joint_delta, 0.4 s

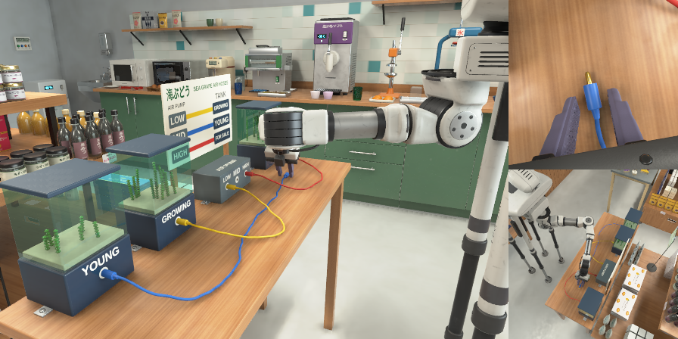R joints -33 90 101 104 -95 -53 18, 714 -264 20, 3 -47 -88, -100 -7 0, 31. Torso joints 613. Base. Camera 287 915 459, 40 -86 -32, -91 -42 -1

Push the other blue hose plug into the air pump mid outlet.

R505497507498508507492469 B500500500
